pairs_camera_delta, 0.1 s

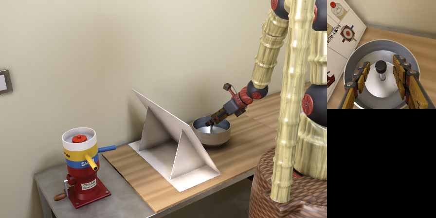R 219 50 1642, -52 46 72, 64 -34 69, 50. Camera 1656, -3 -90 -43

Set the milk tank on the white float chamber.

position x=-2 y=+3 z=+2 rotation rx=+0.1 ry=+0.1 rz=+0.1
